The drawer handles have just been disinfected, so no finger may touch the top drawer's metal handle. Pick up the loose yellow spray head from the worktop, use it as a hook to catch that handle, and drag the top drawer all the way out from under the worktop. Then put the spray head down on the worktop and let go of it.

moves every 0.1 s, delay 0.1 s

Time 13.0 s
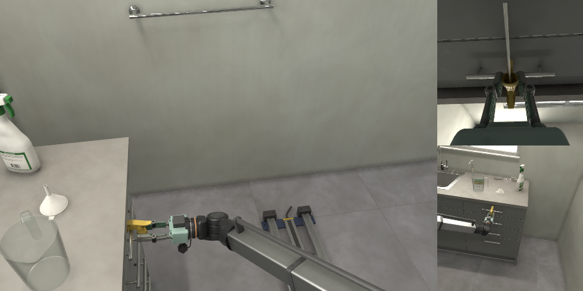C539 R440730435401496485515499401029e510724426

R505495501503501477500
R507496502503500481500
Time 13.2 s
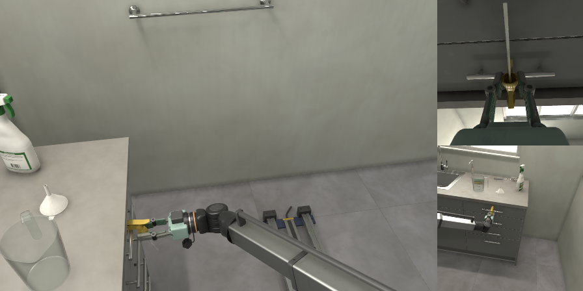C539 R440728436402511485515499401029e510715426

R510498502502500488500
R514499502501500494500
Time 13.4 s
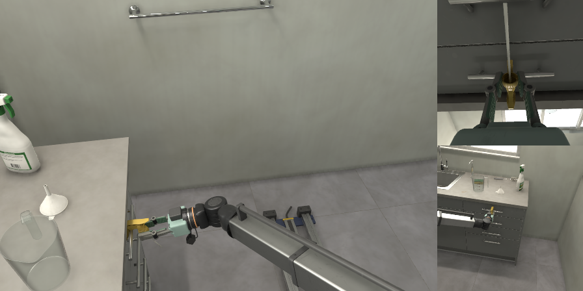C539 R441728436403522485515499401029e510708426

R521500503501500497500
R530501504
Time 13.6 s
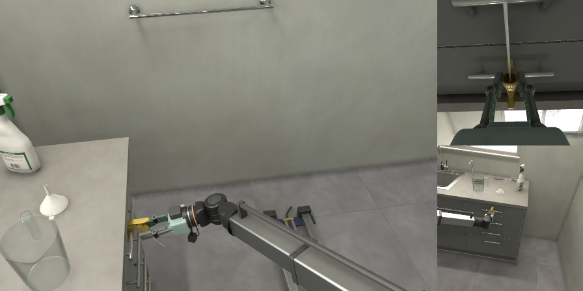C539 R442727436404524486515499401029e511705425

R543501506
R555501507
